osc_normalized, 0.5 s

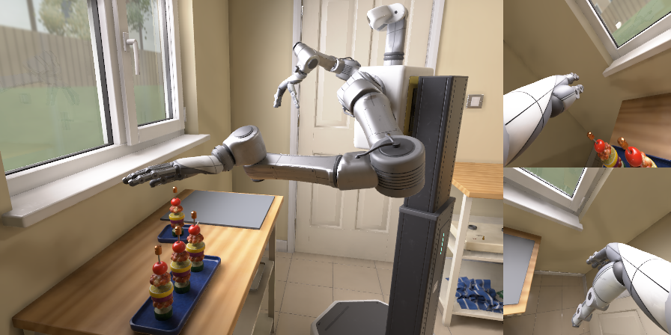R 559 -59 430, 0 0 -100, 100 0 0, 104, tips 9 -10 133, 25 112 135, 7 113 135, -11 113 131. L 233 805 262, 18 44 -88, -33 -82 -47, 39, tips 30 -105 101, 29 -154 105, 5 -166 110, -19 -157 105. Base. Camera -397 1192 536, 67 -70 -26, -73 -69 -1

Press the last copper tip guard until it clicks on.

[0.000, 0.000, 0.000, 0.000, 0.000, 0.000, -1.00, 0.000, 0.000, 0.000, 0.000, 0.000, 0.000, 0.000, 0.000, 0.000, 0.000, 0.000, 0.000, 0.001, -0.016, 0.022, 0.000, 0.000, 0.000, 0.22, -0.005, 0.020, 0.018, 0.000, 0.006, 0.012, 0.000, 0.000, 0.000, 0.000, 0.000, 0.000, 0.000, 0.000, 0.000]
